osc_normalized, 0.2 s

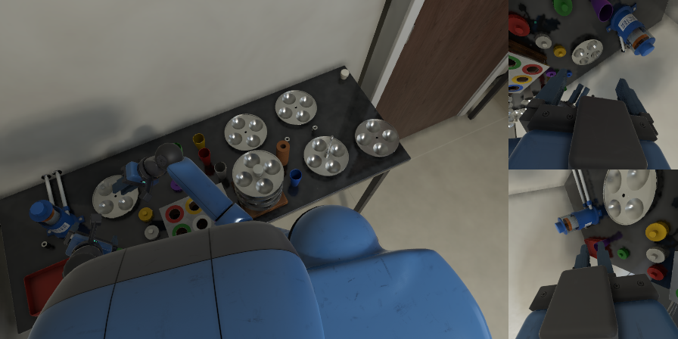R 600 117 189, 22 78 -59, -16 -57 -81, 18. L 474 216 242, 64 0 -77, 58 65 49, 94. Base. Camera 9 -62 1234, 39 -18 -90, -47 -88 -3

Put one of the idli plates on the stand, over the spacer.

[0.000, 0.000, -0.116, 0.000, 0.000, 0.000, 0.62, -0.004, -0.002, -0.113, 0.000, 0.000, 0.000, -1.00, 0.000, 0.000, 0.000]
